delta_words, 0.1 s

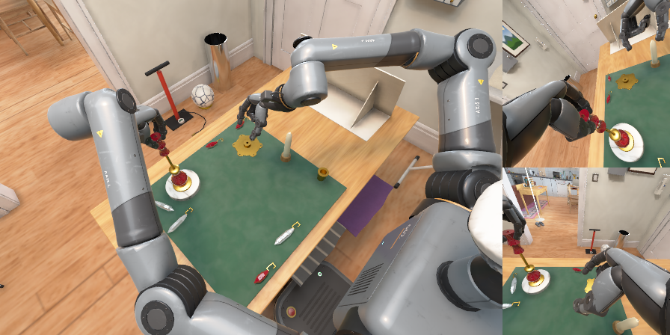R -24 502 452, -41 88 -26, -40 8 91, 33, tips 17 13 123, 27 80 125, 6 44 75, -13 40 67. L -266 484 402, 1 100 4, -24 4 -97, 14, tips 17 -31 123, 25 -61 124, 6 -61 124, -14 -42 56. Camera 762, -3 84 54, 100 3 0

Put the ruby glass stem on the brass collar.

R right 0t500500500i500500500m500500500r500500500 L down 30 tipaway 0 close 13t501486496i499506498m500508497r500500500
